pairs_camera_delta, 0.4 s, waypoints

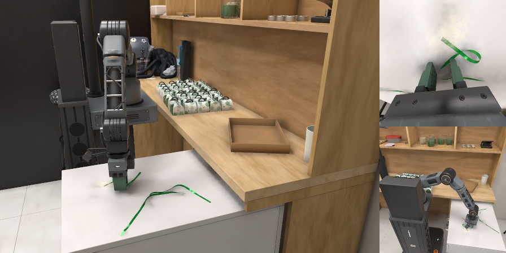R -223 184 1013, 0 94 35, -10 -35 93, 30. Camera 1326, 0 -94 -35

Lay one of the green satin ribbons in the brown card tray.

position x=+0 y=+3 z=+1 rotation rx=-0.1 ry=+0.0 rz=-0.1 grip=-30
